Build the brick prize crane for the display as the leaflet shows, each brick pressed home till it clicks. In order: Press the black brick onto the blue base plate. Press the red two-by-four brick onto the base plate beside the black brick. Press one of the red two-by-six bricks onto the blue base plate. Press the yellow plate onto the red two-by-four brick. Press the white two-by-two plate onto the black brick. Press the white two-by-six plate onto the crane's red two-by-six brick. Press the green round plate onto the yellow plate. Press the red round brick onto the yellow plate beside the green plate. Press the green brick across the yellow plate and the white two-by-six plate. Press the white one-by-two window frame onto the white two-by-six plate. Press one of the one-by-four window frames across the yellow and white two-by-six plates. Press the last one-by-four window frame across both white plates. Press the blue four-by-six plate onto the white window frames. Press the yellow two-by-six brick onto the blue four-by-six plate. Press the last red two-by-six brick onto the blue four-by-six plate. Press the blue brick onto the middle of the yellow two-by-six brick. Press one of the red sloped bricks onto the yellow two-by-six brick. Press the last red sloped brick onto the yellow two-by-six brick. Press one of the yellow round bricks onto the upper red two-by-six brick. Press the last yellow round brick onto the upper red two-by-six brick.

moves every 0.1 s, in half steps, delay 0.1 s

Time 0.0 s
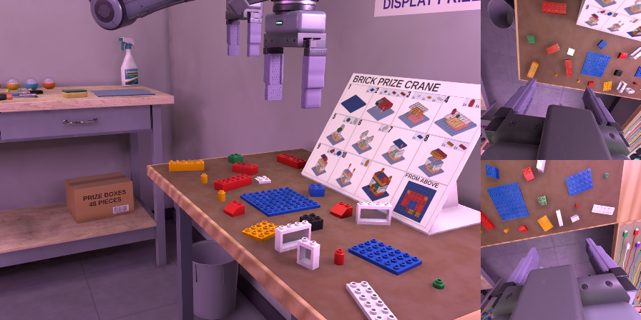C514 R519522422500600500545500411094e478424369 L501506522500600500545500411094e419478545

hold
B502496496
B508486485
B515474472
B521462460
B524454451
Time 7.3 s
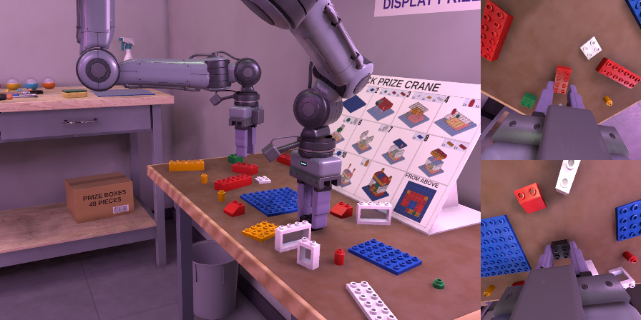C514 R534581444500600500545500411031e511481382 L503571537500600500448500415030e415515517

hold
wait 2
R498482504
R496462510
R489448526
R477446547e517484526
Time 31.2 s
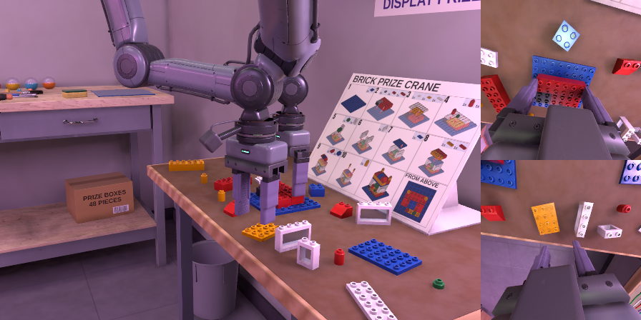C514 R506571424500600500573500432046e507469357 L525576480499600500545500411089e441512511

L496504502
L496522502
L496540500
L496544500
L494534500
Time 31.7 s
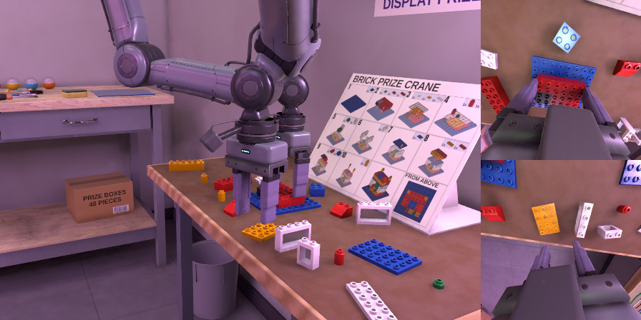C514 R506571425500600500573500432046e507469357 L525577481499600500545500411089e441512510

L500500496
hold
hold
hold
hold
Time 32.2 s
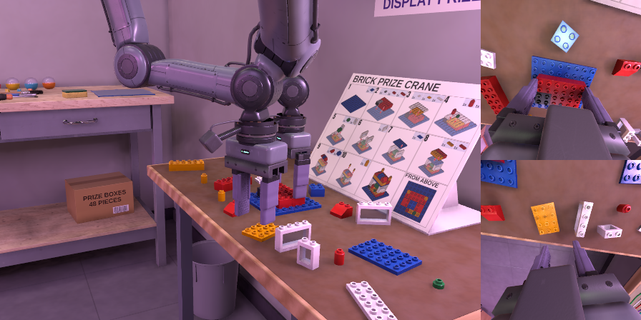C514 R506571424500600500573500432046e507470357 L525577480499600500545500411089e442512510

L500500500500500500510
hold
hold
hold
hold
R504500512 L498488502
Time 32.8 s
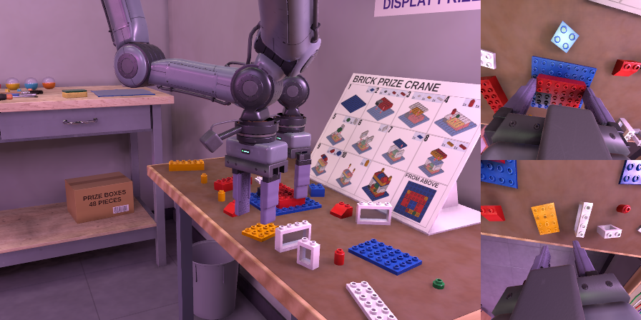C514 R506571424500600500573500432046e507469357 L525577480499600500545500411094e442512510

R509498530 L498470502500504500460
R515498548 L496470514500518500460
R519502556 L493480530500536500460
R515504548 L489488540500550500500
R509504532 L487490540500554500500
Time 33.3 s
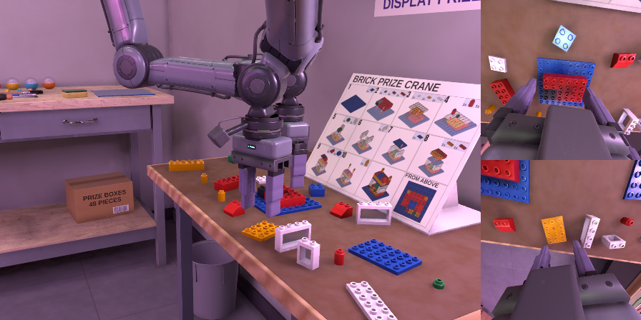C514 R509571433500600500573500432046e511472365 L524572483500600500532500405094e440513513

R506502516 L487494538500556500460
R502500504 L489498542500556500463
L489500542500556500500
L487500542500556500500
L487502542500556500500
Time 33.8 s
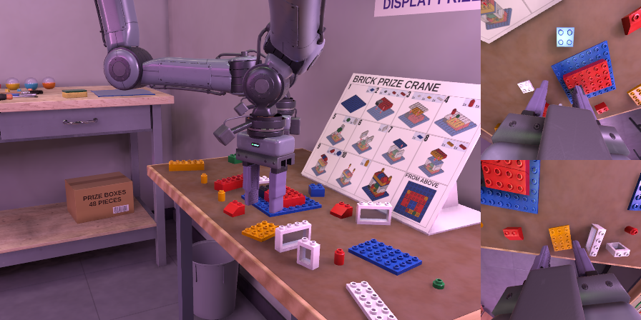C514 R510571438500600500573500432046e512473370 L521570495500600500479500402043e433514517

L487502542500554500500
L487500542500554500500
L487500542500556500500
L489502540500556500500
L489504540500556500500
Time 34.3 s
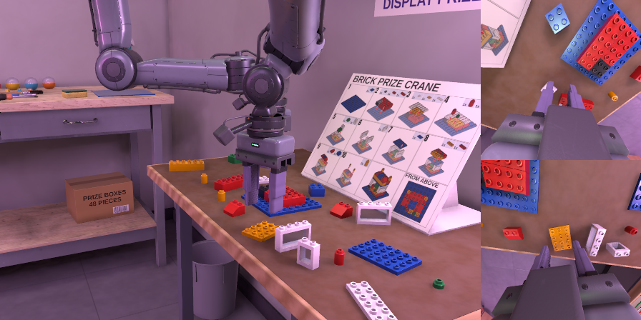C514 R510571438500600500573500432046e512473370 L517570507500600500432500427030e428515517

L489504538500550500500
L491502532500542500500
L492502522500532500500
L494502514500520500500
L498502508500510500500
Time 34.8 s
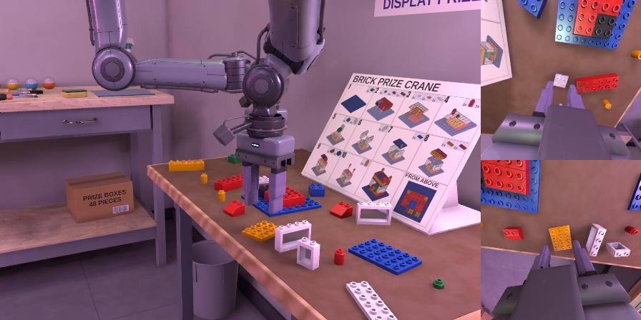C514 R510571438500600500573500432046e512473370 L515571516500600500407500463030e426515517

L500500504
hold
hold
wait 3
L500500498
hold
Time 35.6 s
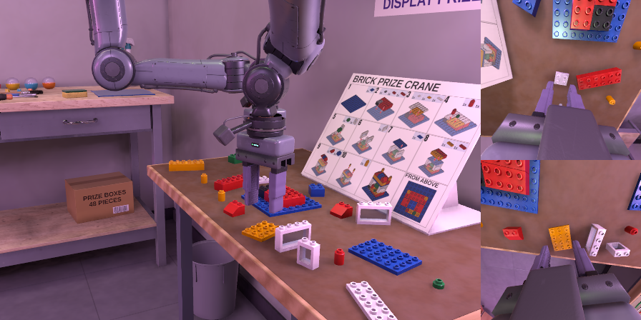C514 R510571438500600500573500432046e512473370 L514571517500600500406500467030e426515516

hold
R500524500
R500548498
R500550498e492514510
R500538498
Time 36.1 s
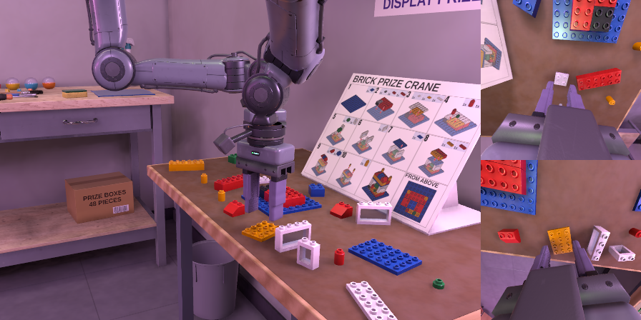C514 R510576438500600500573500432046e511475370 L514571517500600500406500467030e426515516

R502522500 L502500500
R500510500
hold
hold
R500500500500500500486
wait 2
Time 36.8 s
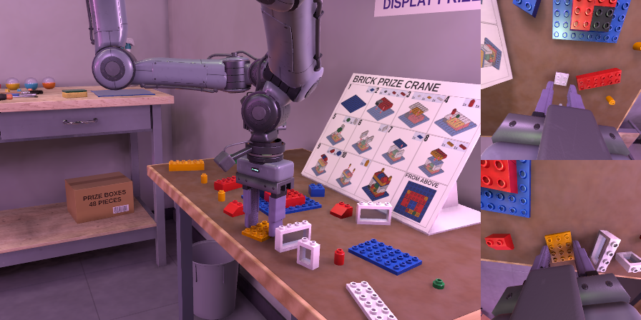C514 R510582437500600500573500432046e510477372 L514571517500600500406500467030e426514517

hold
hold
hold
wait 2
R500482504500498500500
R502464508500492500500
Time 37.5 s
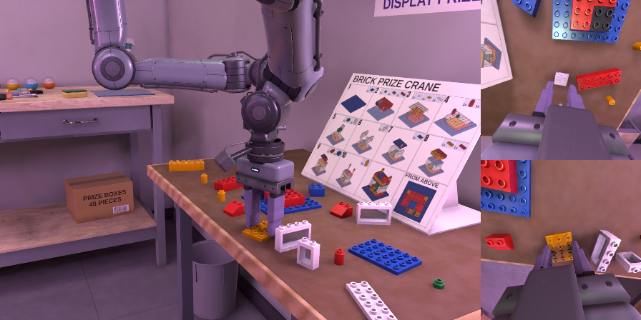C514 R510582437500600500573500432041e510477372 L514571517500600500406500467030e426514517

R506458522500478500500
R509458536500464500500
R511462548500456500500
R511470552500450500500
R511484552500448500500e525484557
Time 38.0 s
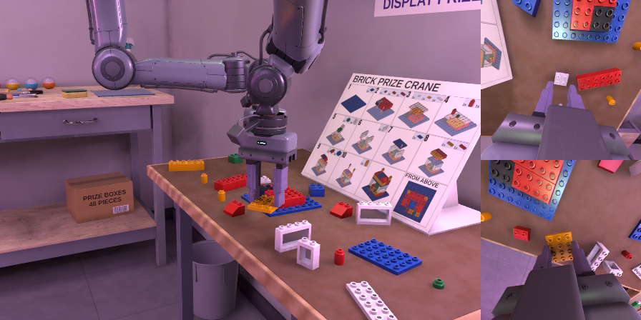C514 R512571446500600501590500456041e515473377 L514571517500600500406500467030e426514517

R511496552498446500500
R513500554500446500500
R513500556500446500500
R513500554500446500500
R513498554500446500500
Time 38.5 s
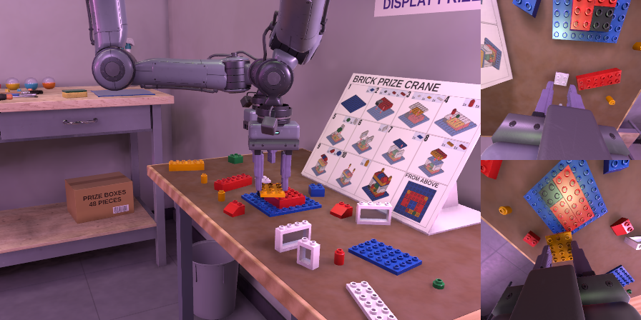C514 R516570461500600500600500507041e520469393 L514571517500600500406500467030e426515517

R509500548500452500500
R509500540500460498500
R507504526500472498500
R502508514502484500500
R500506506
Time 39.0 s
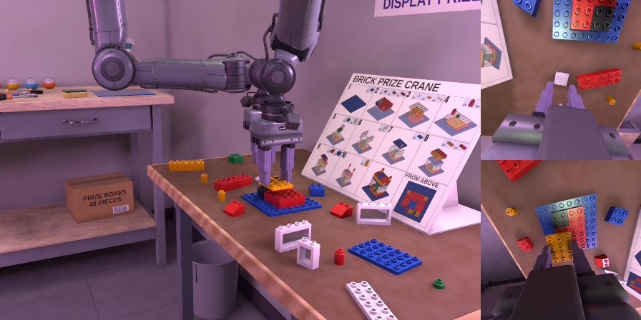C514 R518570472500600500590500543041e521467406 L514571517500600500406500467030e426515517

R500502502500498500500
hold
hold
R500510498 L500516500
R502522498e496504506 L498534500
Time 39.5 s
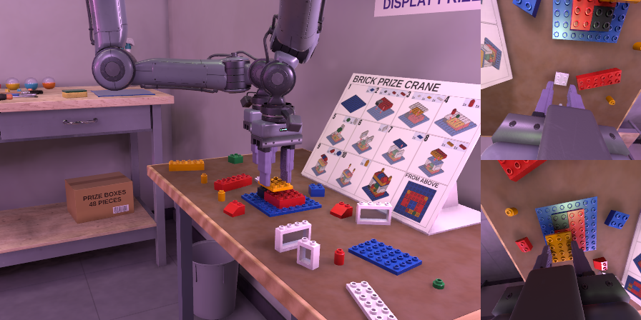C514 R518571472500600500589500545041e521467407 L514571517500600499406500467030e426515517

R500522500 L498538502
R500514500 L500532502
R500506500 L502526500
R500502502 L500520498
L500514500
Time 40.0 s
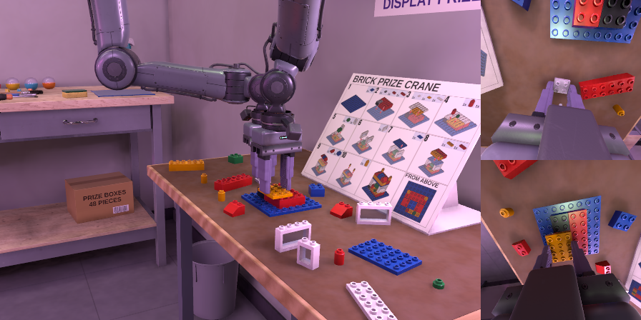C514 R518575472500600500590500545041e520468408 L514580517500600500406500467030e426514521

R498502500 L500506500502502500487
R498504496 L500502500
R500504496 L500500500500500500500
R502504496
R504506498
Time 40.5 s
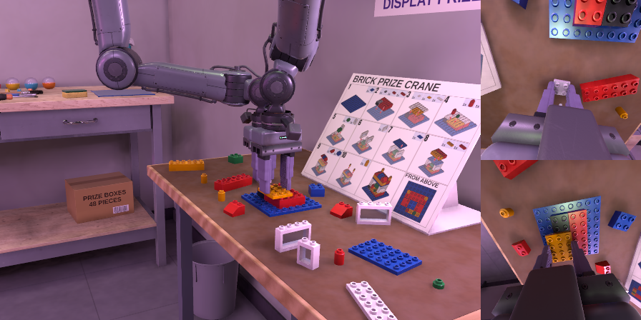C514 R518575472500600500589500545041e520468408 L514582517500600500405500467025e426514522

R502520498
R502534498 L500500500
R502538498
R502536498 L498500504500500500490
R502524498
R502512498
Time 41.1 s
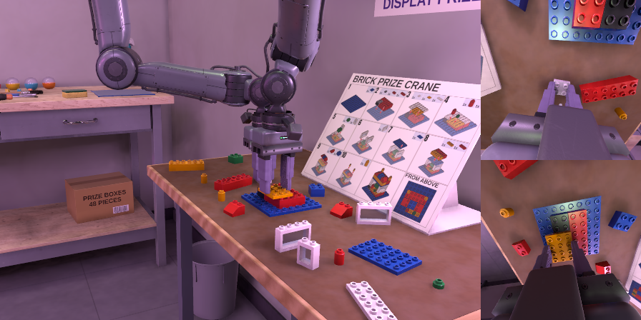C514 R518575472500600500589500545041e519469409 L514582516500600500405500467025e427514522

R502510498
hold
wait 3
R500504498
R500500496500502500500
hold
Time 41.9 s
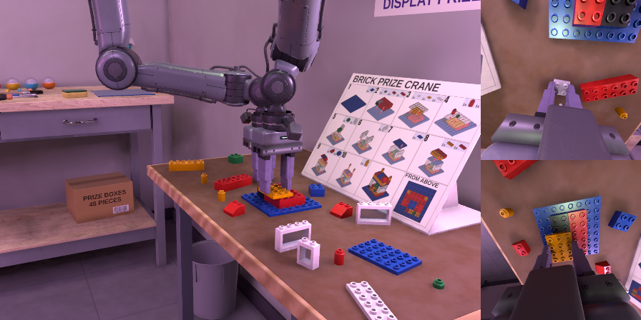C514 R519575472500600500589500545041e520469408 L514582517500600500405500467025e426514522

R500502500
hold
R500502502
hold
R498502500
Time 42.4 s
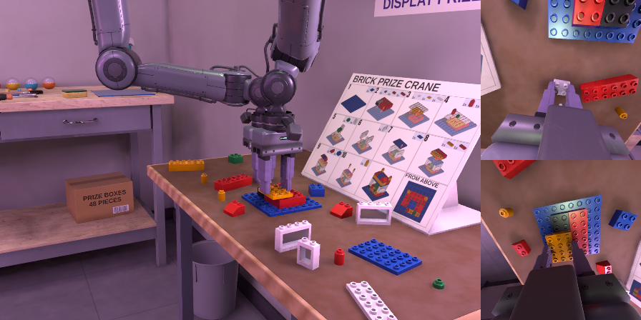C514 R518575472500600500590500544041e519469408 L514582517500600500405500467025e426514522

R498502498
R500502496
R502502496
R504506498498500500500
R502520500
R502536500
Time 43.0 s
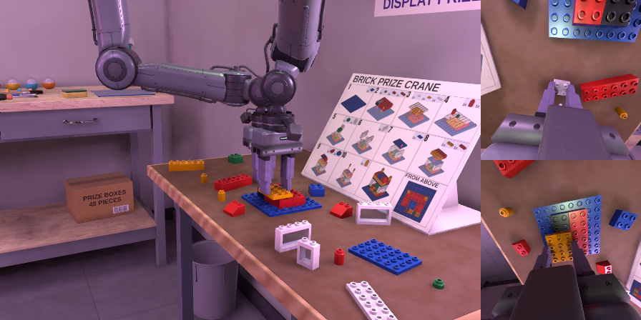C514 R518575472500600500590501544041e519469408 L514582517500600500405500467025e426514522

R500534500
R500530500
R500518500
R500504500
R500502500
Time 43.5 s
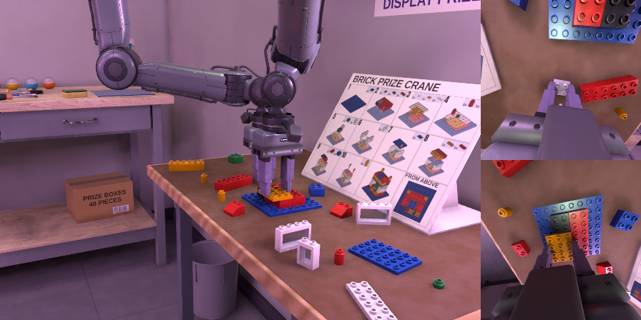C514 R519576472499600499590501544041e519470409 L514582517500600500405500467025e427514522

hold
hold
R500502500500500500510
R500502500500500500509
hold
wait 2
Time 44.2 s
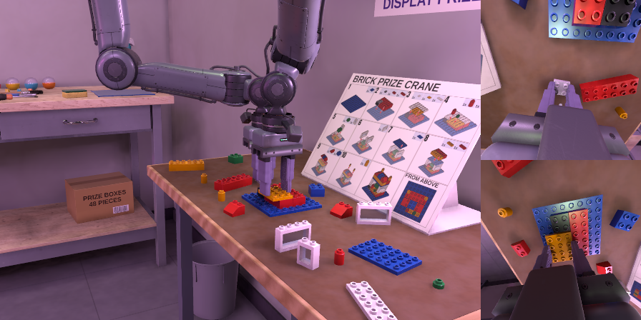C514 R519576472500600499590501544041e519470408 L514582517500600500405500467025e426514522

hold
R500490500 L500490500
R500468498 L500474500
R507462476500514500540e515476470 L500460486500498500500
R519474440500536500540 L501452466500496500500
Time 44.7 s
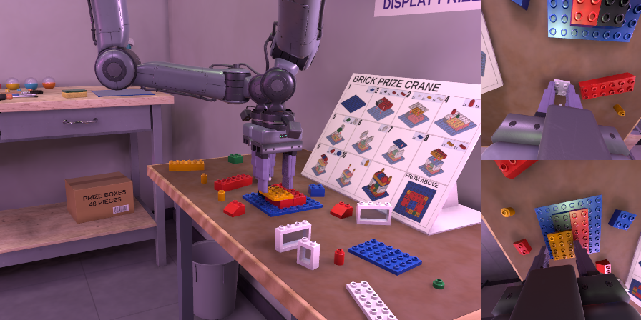C514 R518573472500600499590501544050e520468407 L514579517500600500406500467025e426514521

R524490407500552500540 L503458442500494500500
R528498395500560500539 L500472424500494500500
R528500393500562500500 L500484418500492500500
R528498395500562500500 L502494416500492502500
R528498393500564500500e478488404 L502500418500492500500
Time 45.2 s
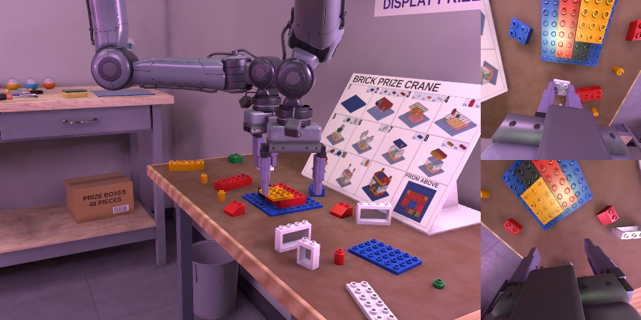C514 R525569448500600500600500498094e520466383 L514569501500600500408500462025e426514517

R530500393500562500500e474484409 L502500428498492500500
R528502395500562500500e468486415 L501504448498494500500
R526502395500562500500e464488421 L501506466
R528502395500562500500e462486425 L502506484
R530504393500562500500e462484433
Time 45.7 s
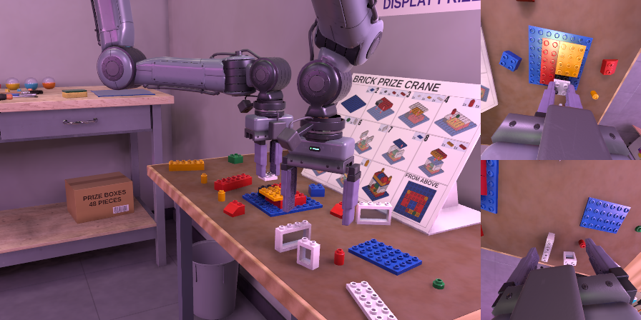C514 R533569419500600500581500441094e512463358 L515570484500600500410500457025e431514515

R530504393500562500500
R528504395500562500500
R526506403500556500500
R522510415500548500500
R517508436500538500500
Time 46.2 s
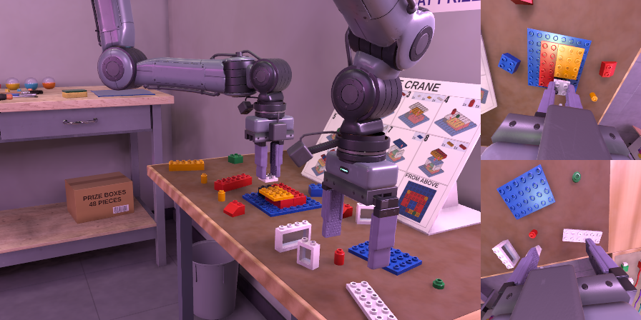C514 R540570390500600500535500406094e502459343 L515570483500600500410500457025e431514515

R511506458500526500500
R508504478500514500500
hold
hold
hold
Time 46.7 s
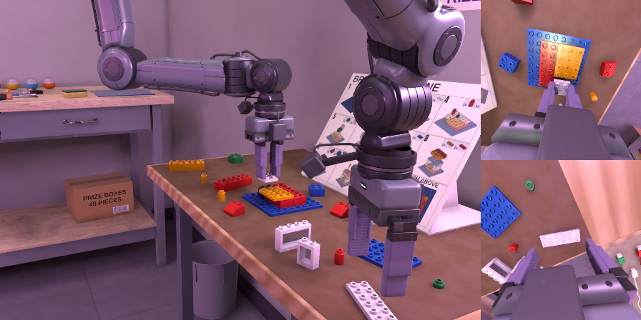C514 R543571379499600500514500401094e498459340 L515570484500600500410500457025e431514515

hold
R500516500 L500512502500498500500
R500532502 L500522506
R500538502e508514516 L500520504
R500534502 L500512500
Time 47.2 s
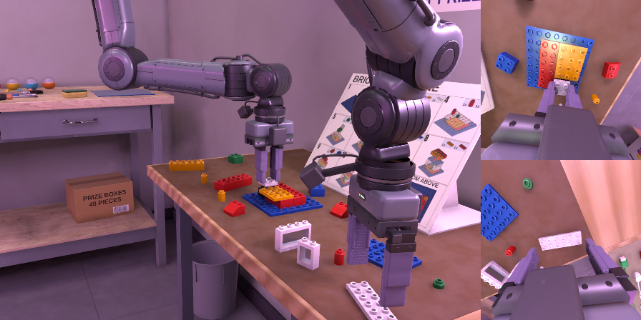C514 R543576380499600500514500401094e499460341 L515573484500600500410500456025e431514516

R500526498500500498500 L502506496
R498520498 L502502496
R500514500 L502500500
R502508500500500500487 L502502502
L500502504
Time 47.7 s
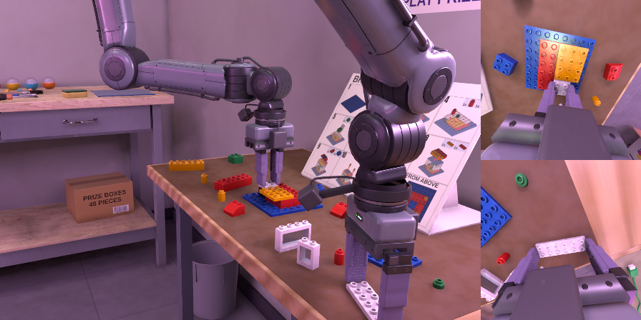C514 R543582380500600500514500401094e500463344 L515574484500600500410500456025e432514516

L496502502
hold
L496504498
L498514498
L498524498
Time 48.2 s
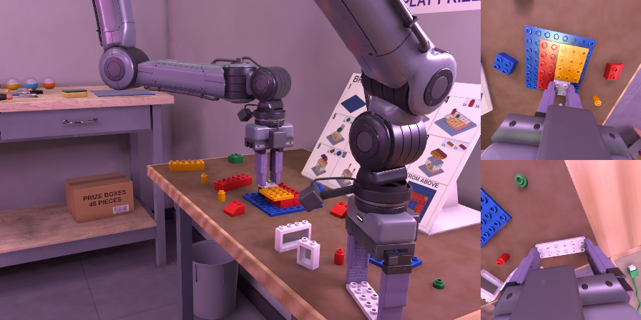C514 R543582380500600500514500401089e500464344 L515575484500600500410500456025e431514516

L498522498
R500500500500500500490
L498510498
L498502500
hold
hold
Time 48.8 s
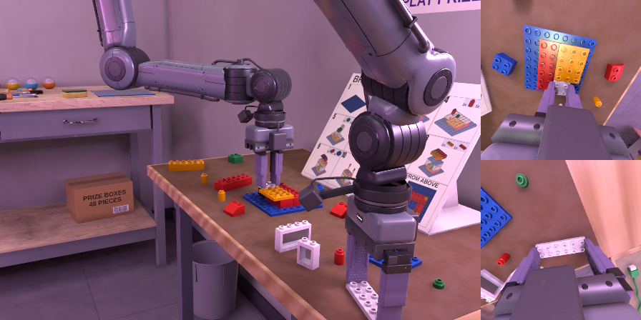C514 R543582380500600500514500401089e500464344 L515575484500600500410500456025e432514516

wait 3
L500500500500500500510
L500500500500500500509
hold
hold
L500500498
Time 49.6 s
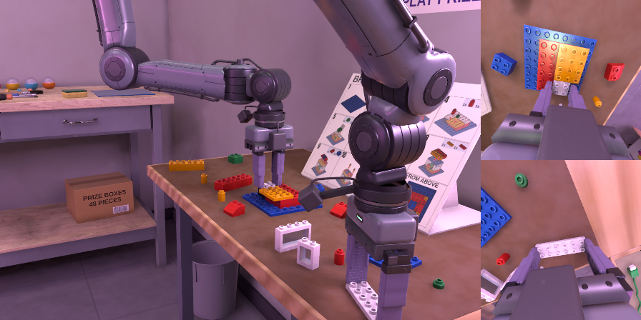C514 R543582380500600500514500401088e500464344 L515575484500600500410500456035e432514516

hold
R500488502 L500490500
R498470508 L500468502
R497454524500498500500 L496464518500488500509
R491442548500494500500 L487478552500466500500
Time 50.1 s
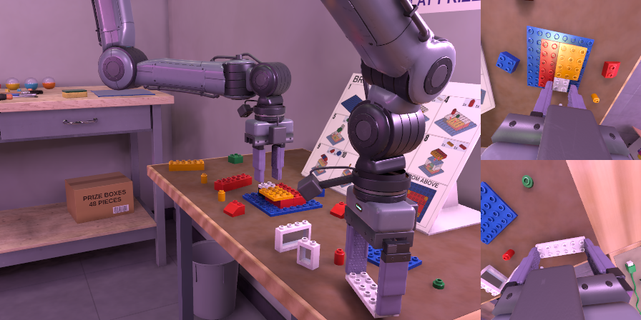C514 R543577381500600500514500401088e500462343 L515571485500600500411500455034e431514516

R488452574500492500500 L480492580500450500500
R484476594500492502500e531504533 L478498593500444500500
R482492604500492502500e537514549 L480500592500442500500
R482496604500490500500 L480498592502440500500
R480498604500490500500 L480500592502440502500
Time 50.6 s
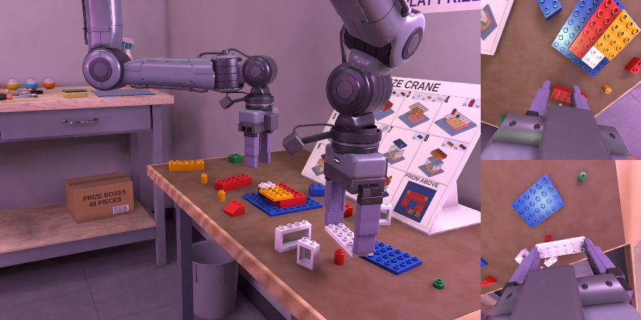C514 R539569404500600500521500402088e505462348 L510569507500600500443500418043e421515518

R480500604500490500500 L478502593500442502500
R484500604500490500500 L480500590500442500500
R482500604500492500500e532518579 L478502591502442500500
R482502604500492500500 L480502592502442500500
R482502604500490500500 L480502592500442500500
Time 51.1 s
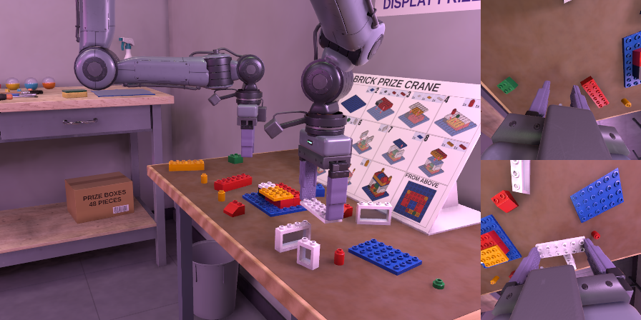C514 R534569433500600500530500405088e514468367 L504569532500600500496500400043e415514518

R482500604500490500500 L480504590500442500500
R482500602500490500500 L478506591502442500500
R482502604500490500500 L480504586502446500500
R482502604500490500500e504506600 L484504574500454500500
R484500596500492500500e500500594 L487504556500464500500
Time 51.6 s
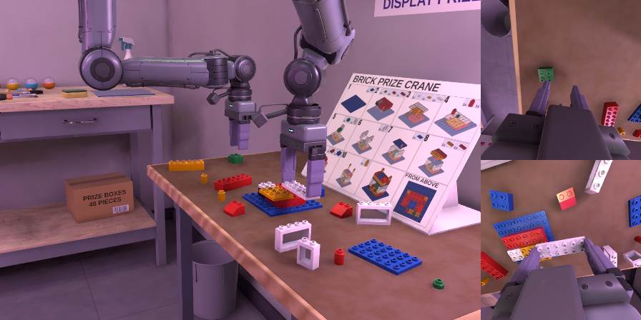C514 R529569462500600500539500408088e517473392 L498570557500600500548500412043e416514518

R488500584500494500500e496498582 L493502536502476500500
R489504562500494500500 L496502518502488500500
R493506540 L498502506
R496506520
hold
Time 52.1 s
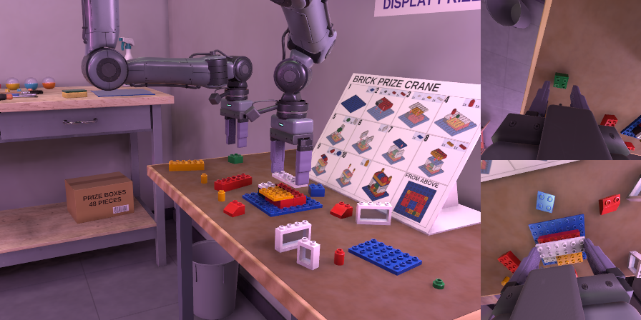C514 R526570480500600500544500410088e516473413 L497571564500600500561500421043e418515519

R498500500 L500500500
hold
R500500500500498500500
hold
hold
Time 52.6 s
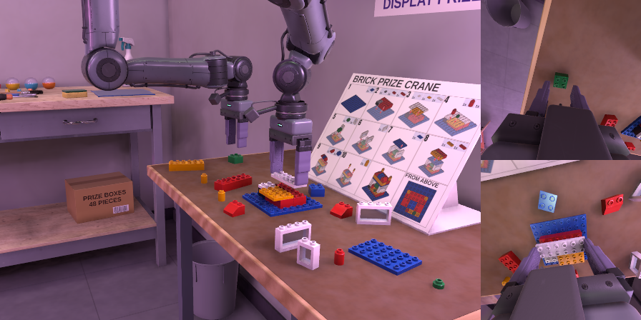C514 R526570480500600500544500410088e516474413 L497571564500600500561500421043e418515519

R502512500
R502524500
R500522498
R498512498
R498506498
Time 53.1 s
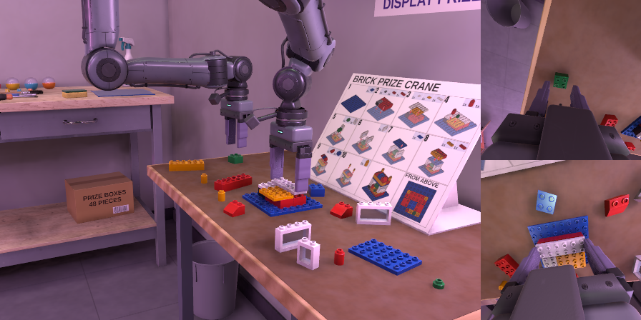C514 R526574480500600500545500410088e515475414 L497571564500600500561500421043e418515519

R498504498
hold
R502502498
R502502500
R502502502
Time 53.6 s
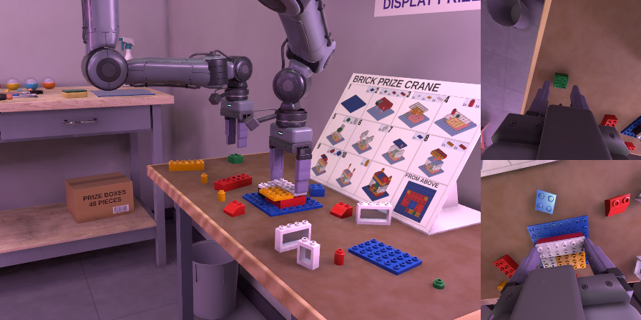C514 R526575480500600500545500410088e515475414 L497571564500600500561500421043e418515519

R500504504
R498506504
R498524502
R498542500
R498542498
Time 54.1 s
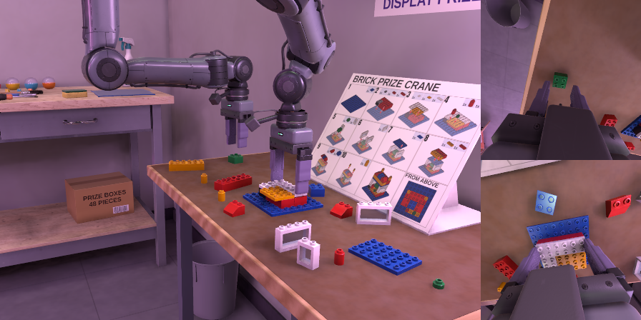C514 R526576480499600499545500410089e514475415 L497571564500600500561500421043e418514519

R498536498
R498520498
R498504498
R498500498
R498500500
